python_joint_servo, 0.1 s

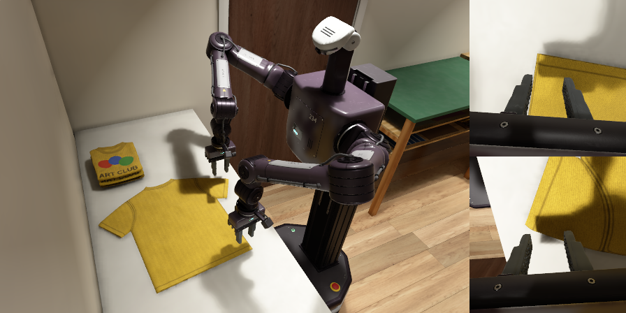R joints 121 44 -128 128 -65 8 79, 372 -177 859, 0 0 -100, 100 0 0, 40. L joints 118 35 -126 116 -63 12 87, 423 151 856, 0 0 -100, 99 17 0, 38. Torso joints 653. Base. Camera 779 767 1753, -35 -70 -62, -91 42 3
right.servo_j([2.111, 0.765, -2.228, 2.235, -1.132, 0.144, 1.378])
right.gripper.move(0.040)
left.servo_j([2.053, 0.615, -2.199, 2.030, -1.101, 0.203, 1.513])
left.gripper.move(0.038)
torso.move(0.653)
base.move(0.000, 0.000, 0.000)

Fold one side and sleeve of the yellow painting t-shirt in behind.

right.servo_j([2.056, 0.773, -2.218, 2.227, -1.133, 0.099, 1.296])
left.servo_j([2.031, 0.605, -2.214, 2.023, -1.080, 0.180, 1.454])
torso.move(0.652)
